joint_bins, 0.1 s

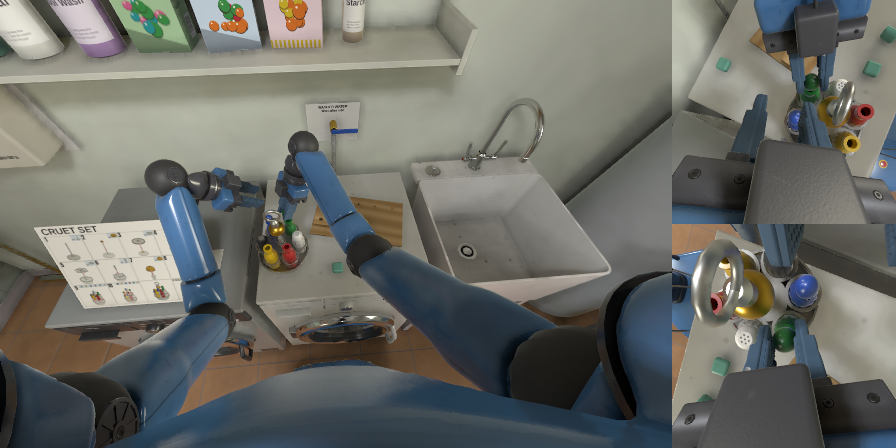R joints -24 45 64 25 -110 -88, 576 109 198, -21 35 -91, 86 51 0, 23. L joints 12 23 112 43 -111 -66, 577 178 277, 36 -57 -73, -93 -28 -24, 34. Torso joints 749. Base. Camera 101 -6 813, 56 -5 -83, -8 -100 0

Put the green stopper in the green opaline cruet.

128 128 128 128 129 128 1 128 128 128 128 128 128 92 128 128 128 128
